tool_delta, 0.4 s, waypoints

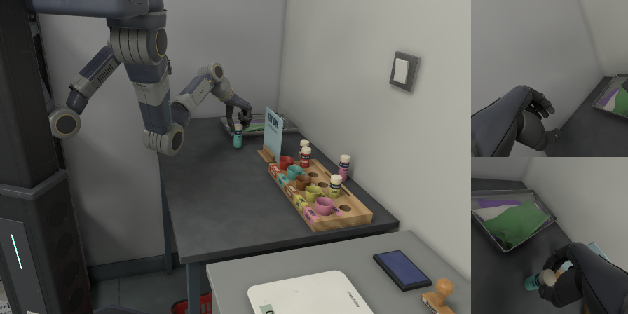R 23 501 1283, 3 100 -4, 86 0 51, 24, tips 15 27 124, 24 66 125, 7 66 125, -10 40 63, -21 39 58. L -249 339 1373, 31 89 34, -20 41 -89, 28, tips 15 -25 125, 21 -68 126, 4 -68 125, -12 -69 121, -27 -71 109. Base. Camera 1451, 1 44 90, 100 -3 0

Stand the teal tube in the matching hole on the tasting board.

R460491463500500500485t501510498i499494498m500495498r500500495l501500497 L500500500500500500501t499501500i500500500m500500500r500500500l500500500 B500500500
